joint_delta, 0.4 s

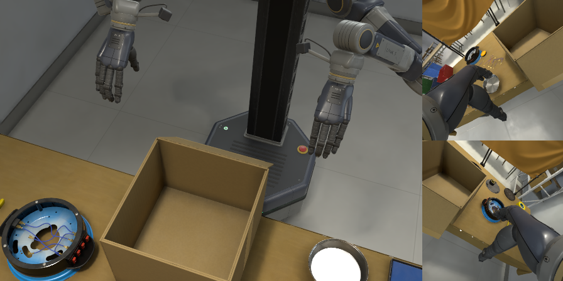R joints 51 83 -54 96 62 -96 33, 537 -259 329, 0 0 -100, 100 0 0, 96, tips 15 -12 123, 21 106 124, 4 106 125, -13 107 122, -28 104 102. L joints 52 78 -57 107 59 -98 39, 505 235 297, 0 0 -100, -100 0 0, 96, tips 15 12 123, 21 -106 124, 4 -106 125, -13 -107 122, -28 -104 102. Torso joints 536. Camera 1268 240 1158, -59 -22 -78, -34 94 0

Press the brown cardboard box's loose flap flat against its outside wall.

R487503498498496497511497t500505501i500493501m500495500r500495500l500497502 L497499497498496516475484t500488501i500514501m500512500r500512500l500509505
